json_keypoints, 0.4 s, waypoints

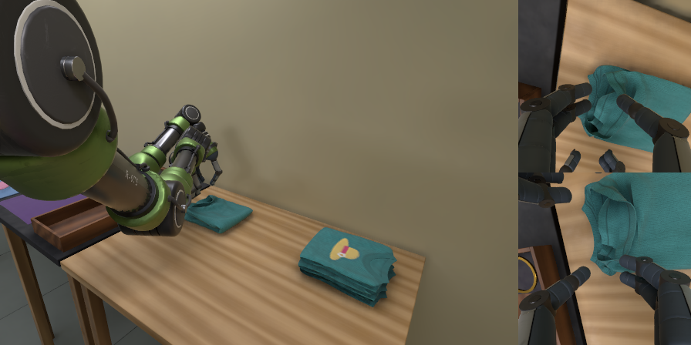R 453 401 96, 15 22 -96, 31 -94 -17, 35, tips 0 -26 146, 12 26 147, -12 26 147. L 553 456 94, -1 1 -100, 56 -83 -1, 30, tips 0 23 144, 12 -23 146, -12 -23 146. Base. Camera 117 -500 557, 53 76 -38, 83 -56 3
{"right": {"points": [435.3, 374.9, 211.5, 444.8, 427.2, 100.4, 462.0, 375.4, 91.3], "thumb": [0.0, -26.3, 145.5], "index": [11.5, 26.3, 146.7], "middle": [-11.5, 25.9, 146.6]}, "left": {"points": [553.4, 454.3, 214.0, 566.6, 435.0, 93.7, 538.7, 476.0, 94.3], "thumb": [0.0, 23.4, 144.4], "index": [11.5, -23.4, 145.8], "middle": [-11.5, -23.3, 145.9]}, "base": [0.0, 0.0, 0.000]}

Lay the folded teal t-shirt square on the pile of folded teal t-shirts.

{"right": {"points": [493.5, 245.6, 199.5, 500.1, 291.1, 85.2, 519.2, 239.0, 79.2], "thumb": [0.0, -27.0, 145.7], "index": [11.5, 26.7, 146.8], "middle": [-11.5, 26.5, 146.8]}, "left": {"points": [625.3, 301.6, 201.5, 632.7, 287.8, 79.4, 606.2, 336.2, 84.9], "thumb": [0.0, 26.6, 145.7], "index": [11.5, -26.2, 146.4], "middle": [-11.5, -26.1, 146.4]}}
